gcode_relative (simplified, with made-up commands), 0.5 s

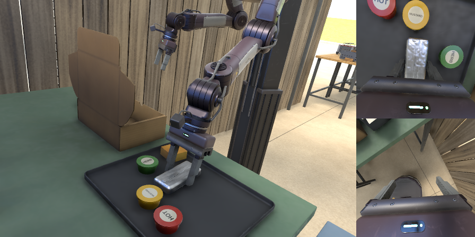R 332 -204 150, 26 0 -97, 0 -100 0, 110. L 453 484 24, 22 13 -97, 51 -86 1, 59. Base. Camera 675 997 408, -34 -86 -39, -94 32 11

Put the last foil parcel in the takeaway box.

T2 G91 G1 X-0.3 Y-0.3 Z-0.1 A0.0 B0.2 C0.0 S53.3
